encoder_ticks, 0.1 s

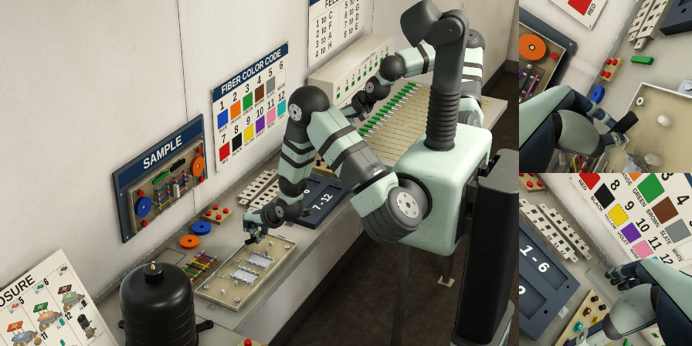R joints 160 63 30 135 58 10 -29, 428 -291 178, 0 1 -100, 100 0 0, 81, tips 13 -10 103, 18 89 104, 3 90 105, -11 90 102. L joints 132 -12 10 125 5 42 0, 485 105 50, 20 3 -98, -94 27 -18, 2, tips 12 -28 105, 14 -48 106, 6 -37 53, -8 -35 48. Torso joints 793. Base. Camera -364 1410 1194, 46 -72 -52, -85 -52 -2
3870,2770,2389,3582,2711,2157,1719,81,13,-10,103,18,89,104,3,90,105,-11,90,102,3549,1915,2165,3476,2103,2530,2046,2,12,-28,105,14,-48,106,6,-37,53,-8,-35,48,793,0,0,2048

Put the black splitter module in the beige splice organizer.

3866,2766,2390,3582,2709,2158,1722,81,13,-10,103,18,89,104,3,90,105,-11,90,102,3505,1937,2229,3459,2355,2534,2284,0,14,-40,101,15,-37,102,6,-38,53,-8,-35,48,794,0,0,2048
